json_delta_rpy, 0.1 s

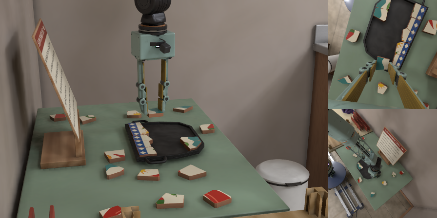R 759 11 78, 3 0 -100, 45 89 1, 47. Base. Camera -219 1145 539, 61 -74 -30, -77 -63 -1

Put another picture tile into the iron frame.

{"arm": {"position": {"x": -27.6, "y": 4.9, "z": -0.2}, "rotation": {"roll": 0.2, "pitch": 0.0, "yaw": -2.3}, "grip": 0.24}}
